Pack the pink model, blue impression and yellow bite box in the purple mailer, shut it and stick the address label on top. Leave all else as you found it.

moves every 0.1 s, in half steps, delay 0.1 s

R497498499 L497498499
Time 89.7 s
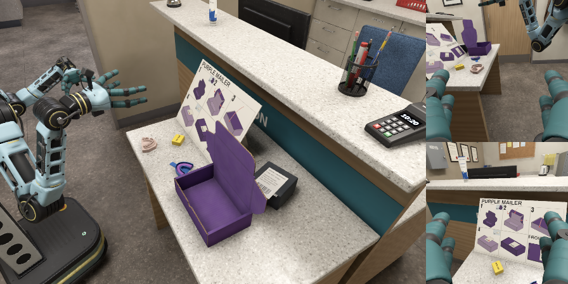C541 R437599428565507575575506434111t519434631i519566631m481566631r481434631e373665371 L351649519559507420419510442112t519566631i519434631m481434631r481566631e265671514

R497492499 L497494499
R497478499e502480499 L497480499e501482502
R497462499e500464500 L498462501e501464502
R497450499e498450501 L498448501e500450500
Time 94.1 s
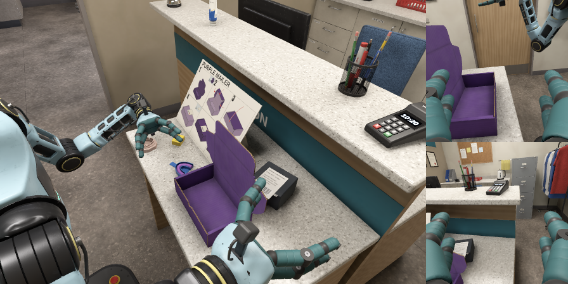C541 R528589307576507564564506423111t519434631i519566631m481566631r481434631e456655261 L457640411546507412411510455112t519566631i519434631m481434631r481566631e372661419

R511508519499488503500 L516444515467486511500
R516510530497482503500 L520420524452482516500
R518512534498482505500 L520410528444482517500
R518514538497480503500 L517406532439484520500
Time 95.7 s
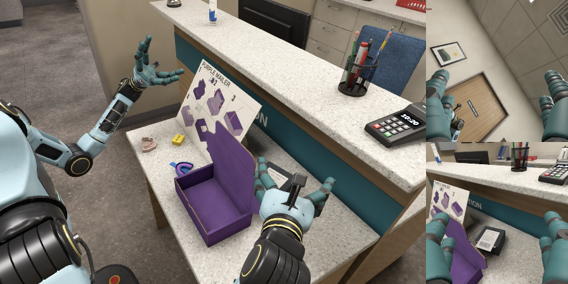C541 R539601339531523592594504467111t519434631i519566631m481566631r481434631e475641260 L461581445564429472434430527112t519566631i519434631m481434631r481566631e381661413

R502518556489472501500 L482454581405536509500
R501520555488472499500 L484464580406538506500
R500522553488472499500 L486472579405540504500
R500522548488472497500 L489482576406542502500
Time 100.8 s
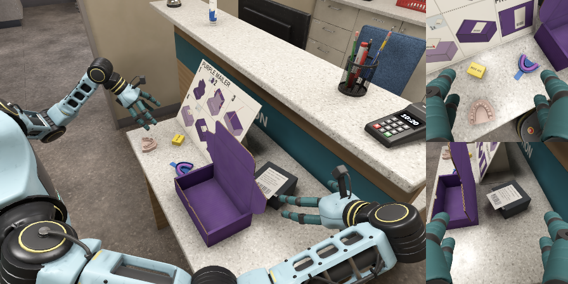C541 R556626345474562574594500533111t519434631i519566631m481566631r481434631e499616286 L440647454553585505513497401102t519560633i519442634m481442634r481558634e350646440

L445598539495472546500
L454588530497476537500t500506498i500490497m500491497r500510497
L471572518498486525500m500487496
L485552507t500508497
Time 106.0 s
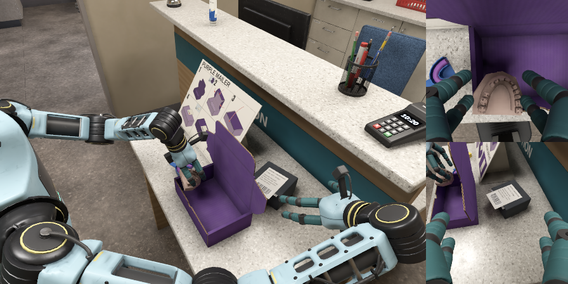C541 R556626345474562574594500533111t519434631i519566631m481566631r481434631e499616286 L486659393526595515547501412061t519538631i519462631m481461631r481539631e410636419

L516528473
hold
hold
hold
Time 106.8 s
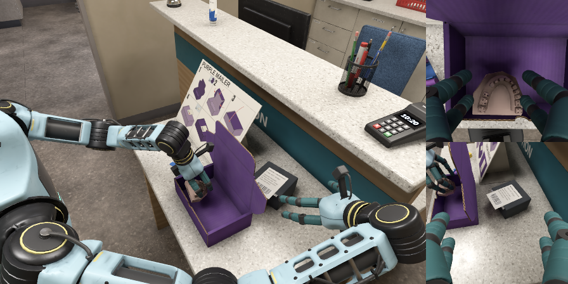C541 R556626345474562574594500533111t519434631i519566631m481566631r481434631e499616286 L489663389527595515549500413060t519538631i519462631m481461631r481539631e411637415

L496534502t500492499i500512499m500512499r500488499
L496554502r500488499
L497566499t500503500i500496500m500502500r500498500e486520498
L497564499t500505501r500497500e487518500
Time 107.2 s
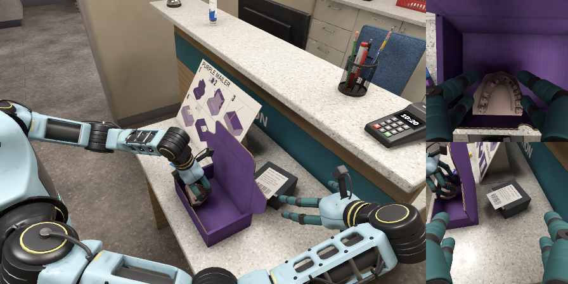C541 R556626345474562574594500533111t519434631i519566631m481566631r481434631e499616286 L489671390527595516550500413044t519532630i519471630m481461631r481539631e409640415

L496556500
L496542500m500503500r500496500
L496532502m500501500r500499500
hold
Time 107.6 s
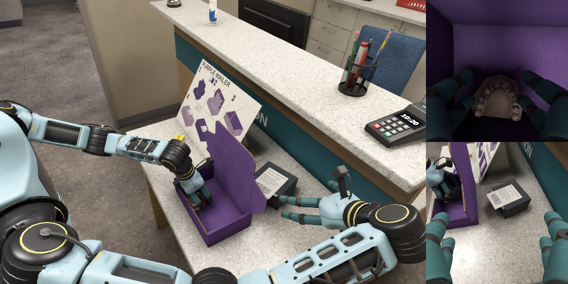C541 R556626345474562574594500533111t519434631i519566631m481566631r481434631e499616286 L489679390527595516550500413057t519537631i519463631m481460631r481538631e407642415

Lr500499500
L497508499m500505500
Lm500506500
Lm500507500r500496500
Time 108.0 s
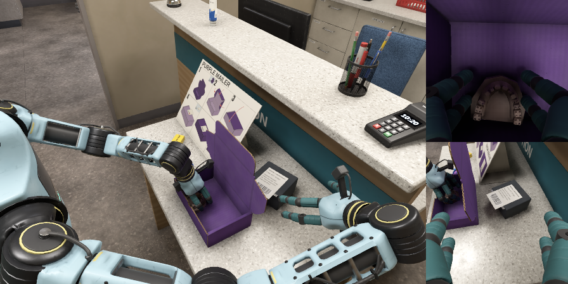C541 R556626345474562574594500533111t519434631i519566631m481566631r481434631e499616286 L489680390527595515550500413058t519537631i519463631m481458631r481540631e407643415

Lm500508500r500495500
L497500499t500513500i500487500m500495501r500508501
L497498499t500514500i500486500m500492501r500512501
Lm500490501r500513500
L498496501m500493500r500508500
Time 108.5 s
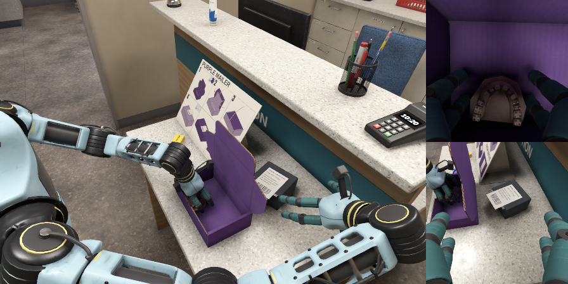C541 R556626345474562574594500533111t519434631i519566631m481566631r481434631e499616286 L489680389527595515550500413083t519550631i519451631m481451632r481551632e407643415

Lr500502499
Lm500499499
L498488501
L497472499
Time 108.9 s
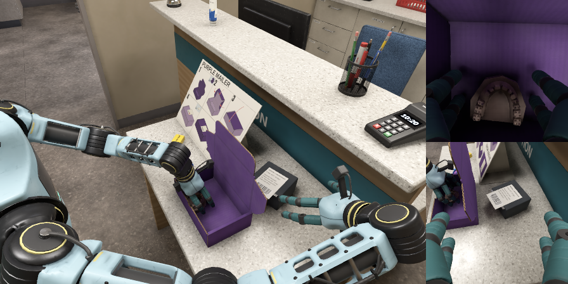C541 R556626345474562574594500533111t519434631i519566631m481566631r481434631e499616286 L489680390527595515550500413085t519550631i519450631m481449631r481551631e407643415

L496444502
L494414507500502500500
L486400531500508496500e504468533
L472406568501520493500
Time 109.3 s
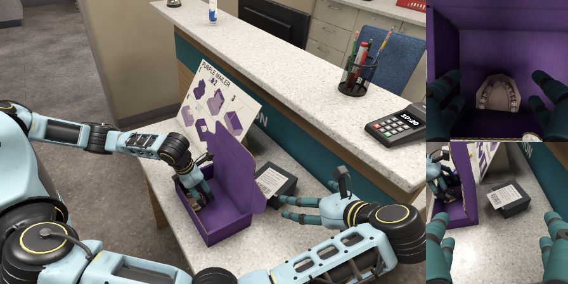C541 R556626345474561574594500533111t519434631i519566631m481566631r481434631e499616286 L488668391528595515548500413085t519550631i519449631m481449631r481551631e408639417

L460426604501530488500
L450442626502536486500
L447458637502538486500
L446468640501540484500
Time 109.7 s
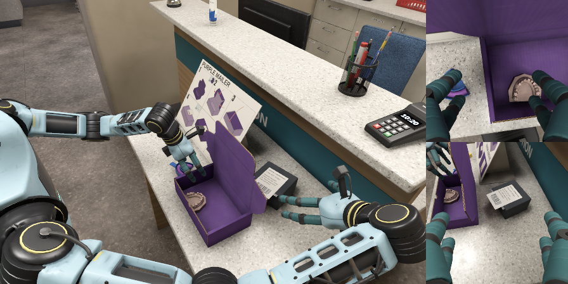C541 R556626345474562574594500533111t519434631i519566631m481566631r481434631e499616286 L481656410538592509531497405085t519551631i519449631m481449631r481551631e397638432

L446478642501542484500e391494579
L445490642503542483500e387490570
L445502642503540483500
L445514642503540483500
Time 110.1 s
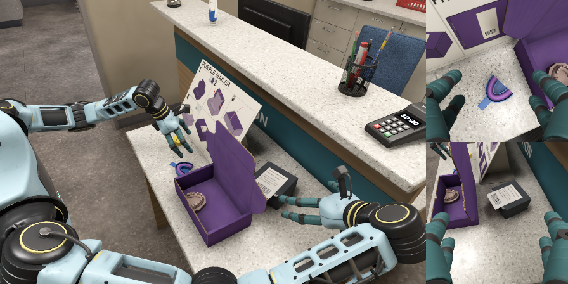C541 R556626345474561574594500533111t519434631i519566631m481566631r481434631e499616286 L472654433547588500506496400085t519551631i519449631m481449631r481551631e377638444

L446522642501540484500
L446530642501540484500
L450536631501536484500
L456540615502532486500
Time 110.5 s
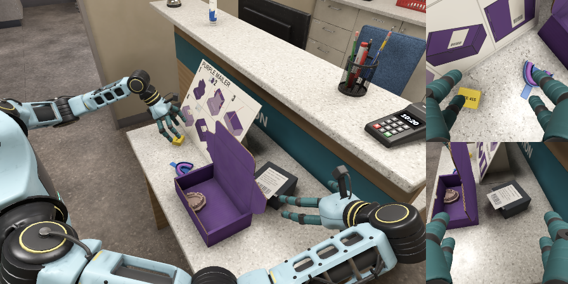C541 R556626345474562574594500533111t519434631i519566631m481566631r481434631e499616286 L463659457554583488482497402085t519551631i519449631m481449631r481551631e362636448

L468542583504524489500
L480542547
L491536518
hold
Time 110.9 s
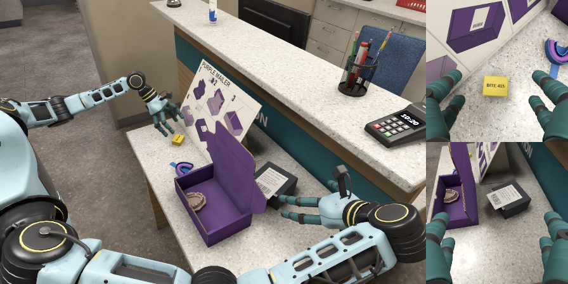C541 R556626345474562574594500533111t519434631i519566631m481566631r481434631e499616286 L459666468556581483471500404085t519551631i519449631m481449631r481551631e359637448

L497508499500500500500
L497502499
hold
hold
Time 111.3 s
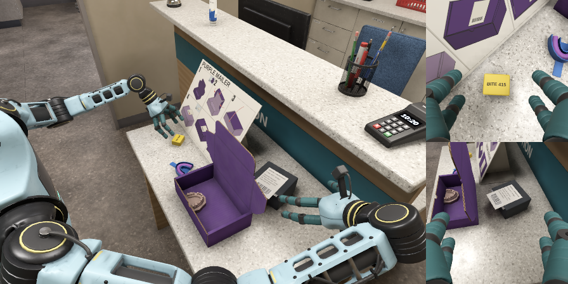C541 R556626345474562574594500533111t519434631i519566631m481566631r481434631e499616286 L459667468556581483471500404085t519551631i519449631m481449631r481551631e359637447

L507516497500504500500t500495500i500507500m500506500r500493500
L515534493502508499500t500488500i500513500m500512500r500487500
L519548493502508499500m500512500
L517552494502506499500t500489500i500512500m500512500r500488500
L511550495t500488500i500512500m500512500r500488500
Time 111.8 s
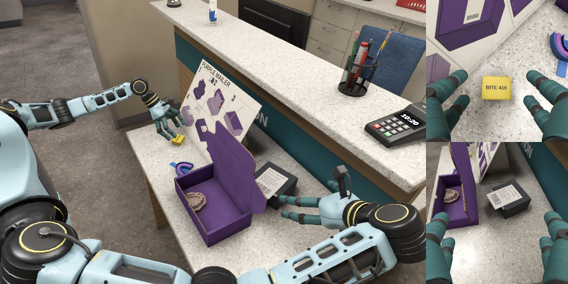C541 R556626345474562574594500533111t519434631i519566631m481566631r481434631e499616286 L462673467556581481468500405064t519540631i519460631m481459631r481541631e362639446

L506542495t500488500i500512500m500512500r500488500
L503528497t500498500i500504500m500504500r500496500
Lt500490498i500516497m500516497r500484497
L500504500500500500500t500483494i500527491m500528491r500472491
